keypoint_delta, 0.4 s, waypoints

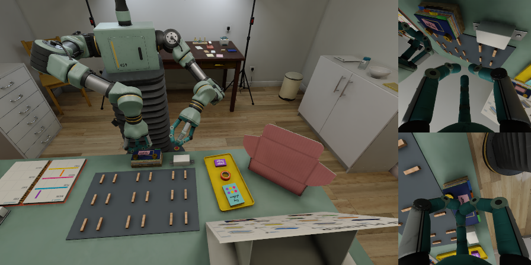R -249 557 557, -5 100 0, 69 4 72, 6, tips 0 -17 133, 7 -4 121, -7 -4 121. L -86 508 548, -47 60 -64, 64 74 22, 18, tips 0 17 146, 15 -9 146, -15 -9 147. Base. Camera 627, 1 64 77, 100 -1 0

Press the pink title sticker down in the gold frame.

R496503498475498515500502484t500500500i486500488m514499488 L500500500497496499503503501t500500500i500501500m501500500 B500500500
